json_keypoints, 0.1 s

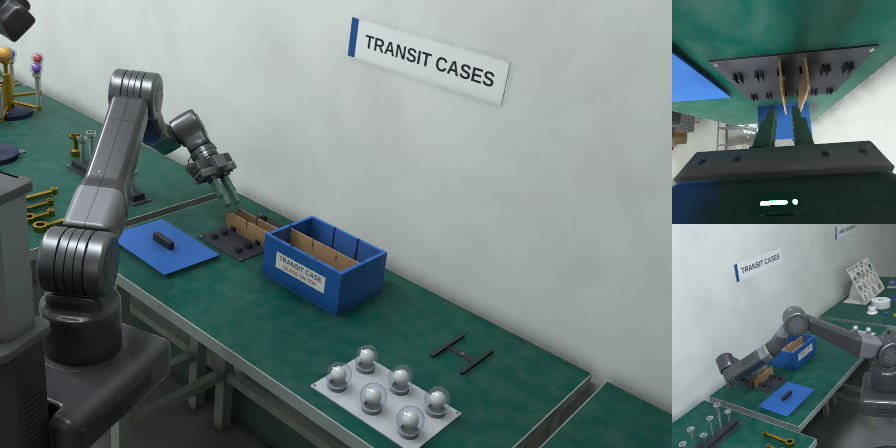R 682 41 885, -24 -73 -64, 95 -31 0, 20. Base. Camera -908 -827 1729, 84 31 -44, 39 -91 11
{"arm": {"points": [711.1, 128.4, 961.8, 663.6, 47.1, 884.8, 701.3, 34.6, 884.9]}, "base": [0.0, 0.0, 0.000]}

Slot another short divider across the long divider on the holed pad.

{"arm": {"points": [708.8, 123.1, 958.9, 661.3, 41.8, 881.9, 699.0, 29.3, 882.1]}}
